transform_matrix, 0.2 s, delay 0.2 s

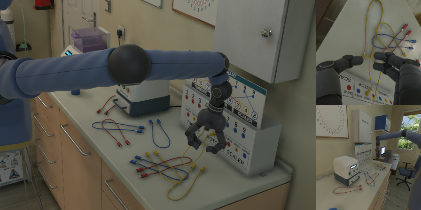R 779 -466 1033, -12 12 -99, -72 67 17, 24, tips 0 -24 159, 15 22 161, -15 22 160. Base. Camera 79 -1747 1909, 33 84 -44, 94 -34 5
matrix: -0.686 -0.718 -0.121 0.779 -0.728 0.675 0.122 -0.466 -0.006 0.172 -0.985 1.033; gripper: 0.024; thumb: 0.000 -0.024 0.159; index: 0.015 0.022 0.161; middle: -0.015 0.022 0.160
base: 0.000 0.000 0.000

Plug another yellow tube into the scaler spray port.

matrix: -0.683 -0.720 -0.125 0.779 -0.731 0.672 0.117 -0.466 0.000 0.172 -0.985 0.990; middle: -0.015 0.023 0.160
